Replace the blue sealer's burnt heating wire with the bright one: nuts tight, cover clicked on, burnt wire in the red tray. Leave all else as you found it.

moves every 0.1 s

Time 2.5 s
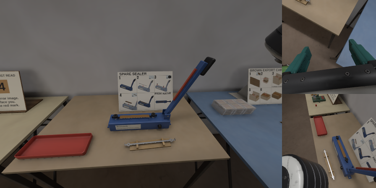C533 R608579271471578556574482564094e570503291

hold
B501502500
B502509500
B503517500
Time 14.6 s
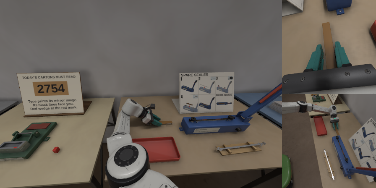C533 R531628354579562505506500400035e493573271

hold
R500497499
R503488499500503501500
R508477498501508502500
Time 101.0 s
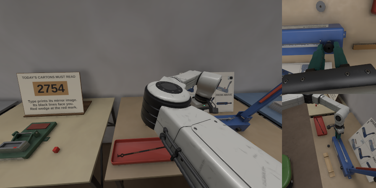C533 R576608344500600500401500490025e513539291

R500500499500558500500e499501500
R500500499500558501500
R500500499500557501500e500499500
R500500499500557500500
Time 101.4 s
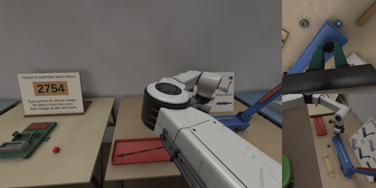C533 R576608344500600500426500567025e513540291

R500500499500558501500e500499501
R500500499500558501500
R500500499500557501500e500499501
R499500499500557500500
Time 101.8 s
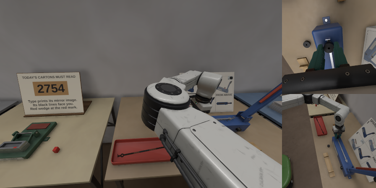C533 R576608344500600500502500600025e513540291

R499500499500558500500e499499500
R499500499500558500500
R499500499500557501500
R499500499500557500500e499499500
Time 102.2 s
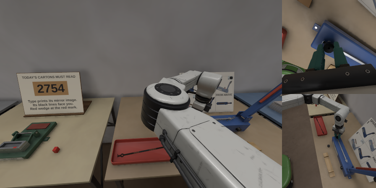C533 R576608344500600500576500565025e513540291

R499500499500558500500
R499500500500558500500
R499500500500557500500e499500500
R499500500500553500500
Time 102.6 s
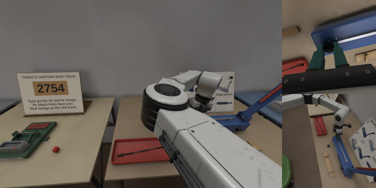C533 R576607344500600500599500486025e513540291

R499500500500534500500
R500500500500513500500
hold
hold
